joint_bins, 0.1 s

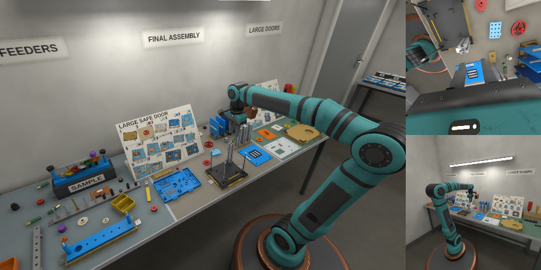R joints 11 -16 113 0 82 92, 485 -85 193, 0 0 -100, 97 -24 0, 34. Base. Camera 13 672 771, 56 -61 -56, -73 -68 1

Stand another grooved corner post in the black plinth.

136 133 124 128 127 120 80 128 128 128
